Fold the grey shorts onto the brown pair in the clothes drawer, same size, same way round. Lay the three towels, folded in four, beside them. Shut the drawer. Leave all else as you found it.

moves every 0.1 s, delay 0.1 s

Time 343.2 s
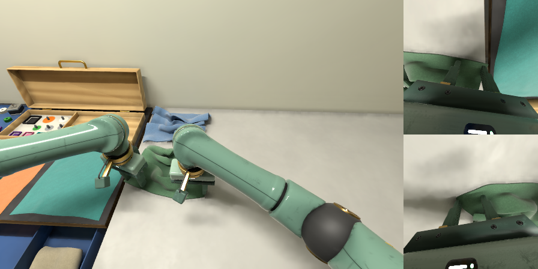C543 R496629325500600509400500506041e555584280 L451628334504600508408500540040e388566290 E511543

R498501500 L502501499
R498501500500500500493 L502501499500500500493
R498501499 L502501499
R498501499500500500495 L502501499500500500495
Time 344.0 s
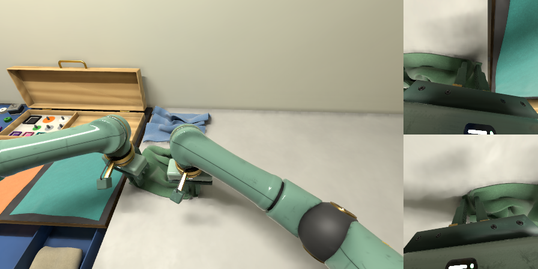C543 R494629325500600509400500506019e554584280 L452628333504600508408500540018e389566290 E511543

R498501500 L502501499
R499501500500500500496 L502501499500500500495
R498501500 L502501499
R499501500500500499497 L502501499
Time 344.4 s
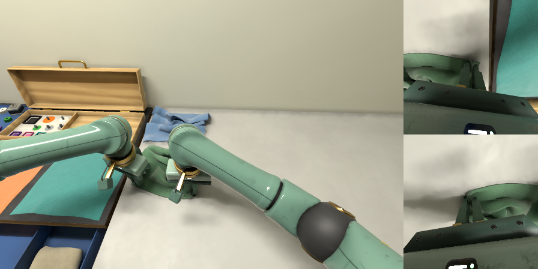C543 R493629325500600508400500506009e553584280 L453628333503600509408500540007e389566291 E511543

R499501500 L502501499
R500501500501501500504
hold
R500501499500500500495 L501501499499500500495
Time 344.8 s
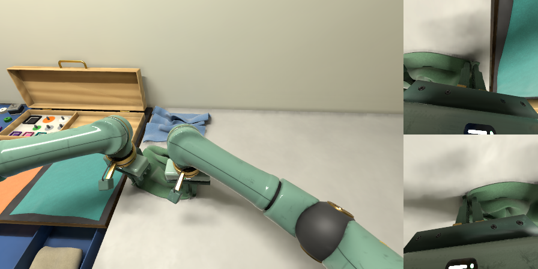C543 R493629325500600509400500507008e553584280 L453628333503600509408500540007e389566291 E511543

hold
L500501500
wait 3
R500499500 L500499500
R500494500e500493499 L500494500501500500500e500495498
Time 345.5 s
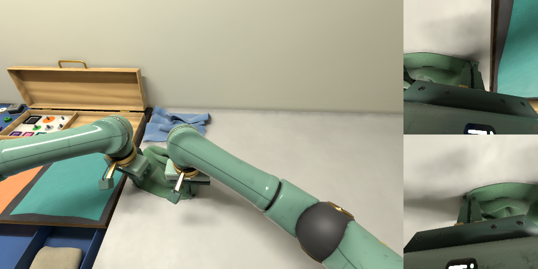C543 R493629325500600509400500506004e553584281 L453628333504600508408500540004e390566291 E511543

R501487500e500484498 L500487500e501487497
R501479499e499476497 L500479499e501481497
R500474499501500500500e499473497 L500475499e501478497
R499473499e498473497 L500474499e501477497
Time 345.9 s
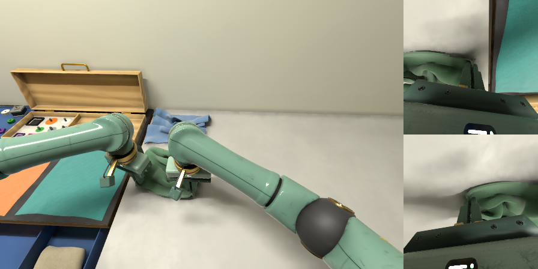C543 R494628327501600509400500506004e553580282 L454627335504600509408500540004e390565292 E511543

R500478499e498475496 L500477499e502478497
R500479499e497476496 L500478500e502479497
R500479500e497476495 L500480500e502479497
R500479500e497476495 L500479499e502479497
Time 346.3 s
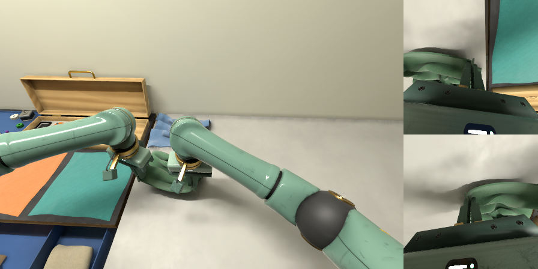C543 R494627331501600510400500506004e553579284 L454626339504600508408500540004e392565294 E511543

R500478500e497476495 L500478499e502479497
R500479499e497477495 L500479500e502479497
R501480499e497478495 L500480500e502479498
R501480500e497478496 L500479500e502479498
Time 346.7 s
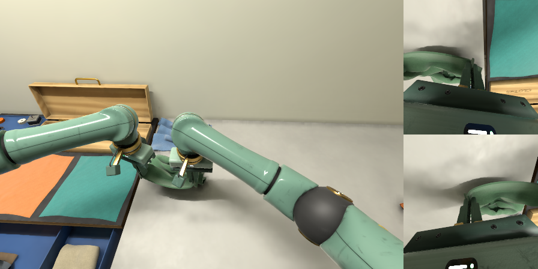C543 R495627334501600510400500506004e552578285 L455627342504600508408500540004e394565296 E511543

R500479500e496478496 L500479500e502479498
R500480499e496479495 L500480499e502480498
R500482499e495479495 L501482499e502481498
R500486500500500500500e495481494 L500487500e503483498
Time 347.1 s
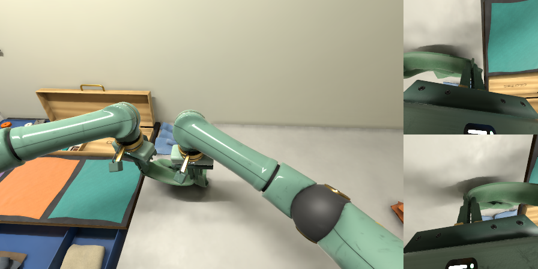C543 R496628337501600509400500506004e551577285 L455627344504600508408500540004e395565298 E511543

Re495491495 L500494500e502490499
hold
hold
R501498500
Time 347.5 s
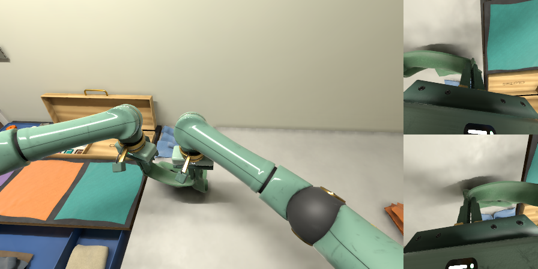C543 R496630338501600509400500506004e550580285 L456629346504600508408500540004e396567299 E511543

hold
hold
R505482496 L505482495500498500500
R511464493 L510465490500496500500
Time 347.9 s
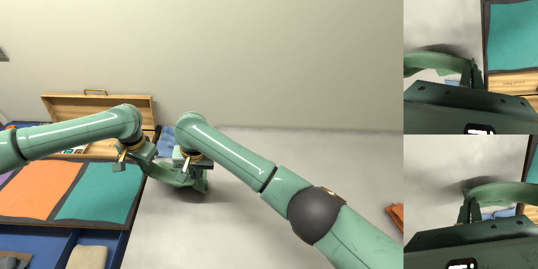C543 R496629338501600509400500506004e552580286 L456628345504600508408500540004e395565299 E511543

R515459490499500500500 L513459487499496501500
R516461488 L514461487499496501500
R515463488 L515464487500495500500
R515464488 L515465485500495500500
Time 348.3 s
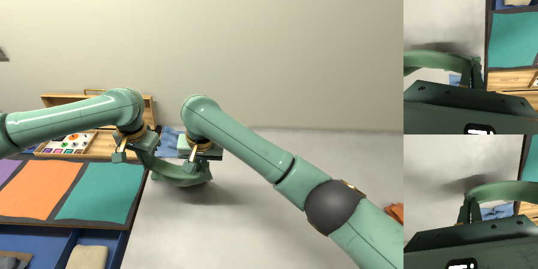C543 R503610333500600509400499506004e561575289 L462610340503600509405500533004e396558302 E511543

R516467486 L515467483499495500500
R517469485 L516469483499495500500
R518470484e529469507 L517470482500495500500
R519472483e529467505 L517473481500495501500
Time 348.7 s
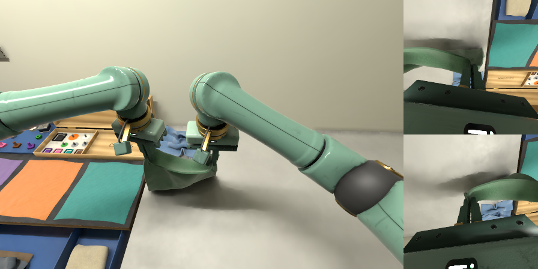C543 R510597327500600510400500506004e572564292 L469596332503600509403500526004e399550306 E511543

R519474481e528471502 L518474479499495501500
R519476480e524475500 L519477479499495500500
R520478479e526478497 L519479478500495500500
R521479478e526480495 L519480476500495500500
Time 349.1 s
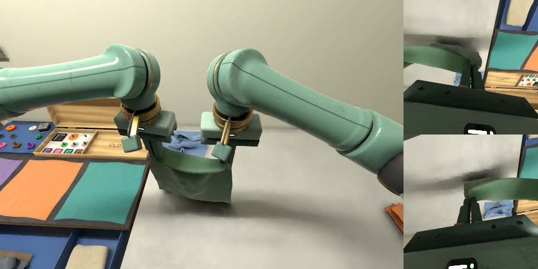C543 R517587320500600509400500506004e584553292 L476587325502600509402500520004e405541310 E511543

R521482477 L520482475499495500500
R521484476 L521483475499495500500
R522486475 L521486474500496500500
R523487474 L522488473500496500500
